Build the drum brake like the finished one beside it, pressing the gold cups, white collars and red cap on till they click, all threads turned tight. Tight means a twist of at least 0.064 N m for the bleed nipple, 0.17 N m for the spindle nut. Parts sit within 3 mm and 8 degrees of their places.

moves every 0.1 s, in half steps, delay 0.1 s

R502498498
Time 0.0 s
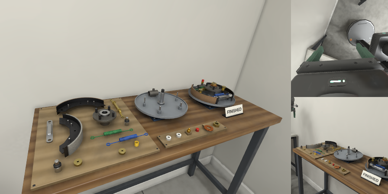C526 R313536301500600500587500451110e365440234

B501499500
B504496501
B507491503
R504500501 B511486505
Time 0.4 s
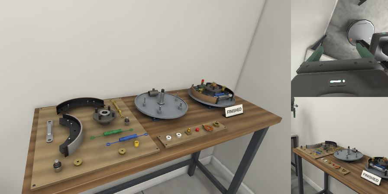C526 R314536301500600500587500451110e367440234

B515482506
B519479507
B522475509
B525471511
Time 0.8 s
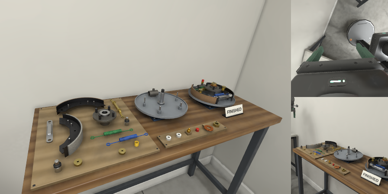C526 R324536302500600500588500453110e378440236

B528467512
B531464512
B533461513
B536458515
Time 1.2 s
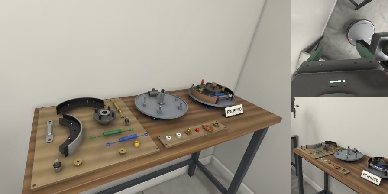C526 R343536304500600500590500457110e397440240

B539455516
B541453516
B543451517
B544449518
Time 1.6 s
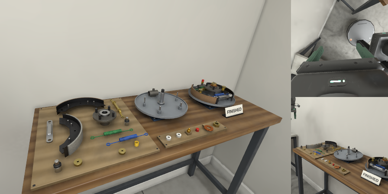C526 R365536308500600500592500462110e422440247

B545448518
B546447518
B548446519
B548445520
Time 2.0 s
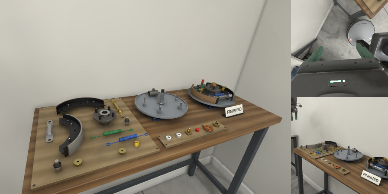C526 R387536313500600500594500467110e450440256

B548445519
B547446519
B547446519
B546447519
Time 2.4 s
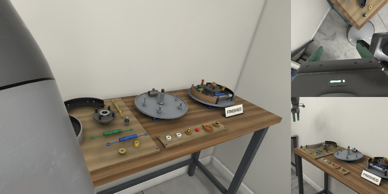C526 R415536321500600500596500473110e478440267

B545448518
B544450517
B542451517
B540453516
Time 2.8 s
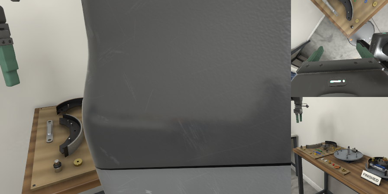C526 R437536329500600500598500478110e503440279

B538456515
B536459515
B533462514
B530465512
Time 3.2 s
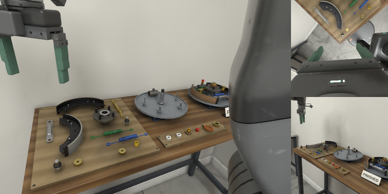C526 R453536335500600500598500482110e524440289

B527468511
B524472510
B521476508
B518480507
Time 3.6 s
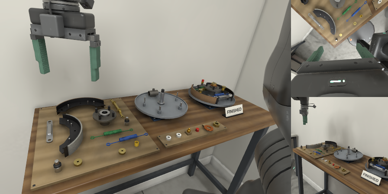C526 R465536341500600500599500485110e537440297

B514484506
B510488504
B506492502
B503496501
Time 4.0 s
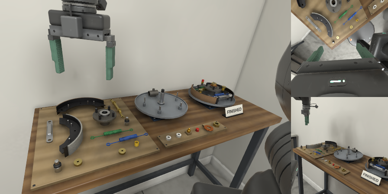C526 R471536344500600500599500486110e543440301

hold
hold
hold
hold
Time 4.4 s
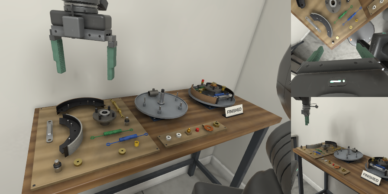C526 R471536344500600500599500486110e544440301

R508506508502502498460
R514520522510506494460
R528544549524516487460
R541564579535526479460
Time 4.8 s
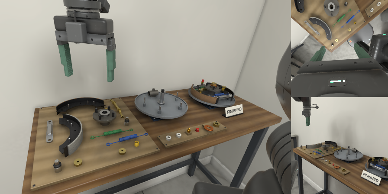C526 R474541349506599509598496480074e541441302

R556576603549532476460
R563582617557536476460
R565582618560534479471
R561582608560530481500
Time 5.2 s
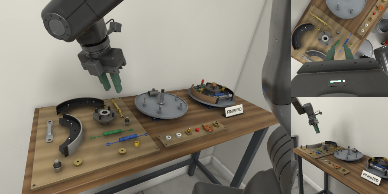C526 R488561376533583545586493450022e526448311

R545582582548520488500
R531582554532512493500
R518578527517506498500
R506572508506502499500
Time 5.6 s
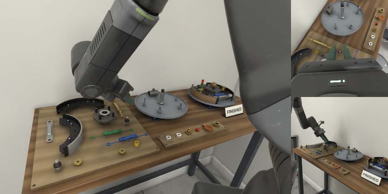C526 R494577386541571557582499442022e510460322

R502548500
R502526498
R504510499
hold
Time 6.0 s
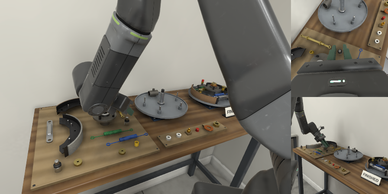C526 R494584386541571557581500442022e506464325

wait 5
R502498498
hold
hold
hold
R500518500
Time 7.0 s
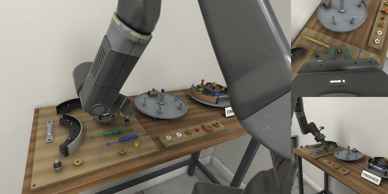C526 R494584386541571557582500442022e506464325

R498534500
R498528500
R502514498
hold
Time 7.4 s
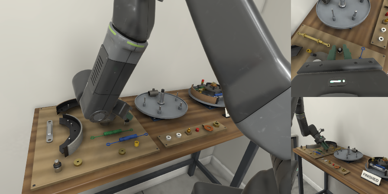C526 R494590386541571557581500442022e502468326

R502500500
hold
R502500500502500500478
R502500498
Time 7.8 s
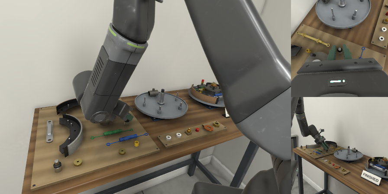C526 R493590386541571558581500442022e502468327

hold
hold
hold
hold
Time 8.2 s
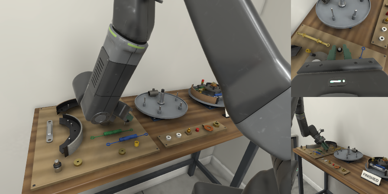C526 R493590386541570558582500442009e502468327

hold
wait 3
R502486500500500502500
R505470505497500505500
R517442522491502514500
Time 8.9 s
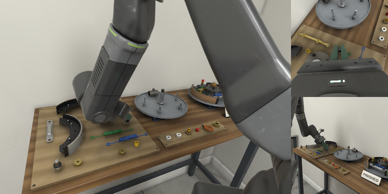C526 R494588386540571558582501442008e505465326

R531420546484504527500
R546422570472508541500
R555436584464512551500
R557456593461514555500
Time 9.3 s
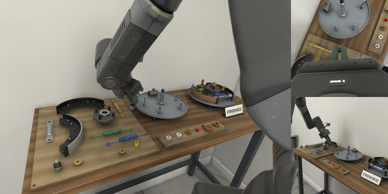C526 R503572401518590539576512436008e529452328

R557480593461514553500
R559496593457514552500
R561500600451514554500
R566502607445514559500
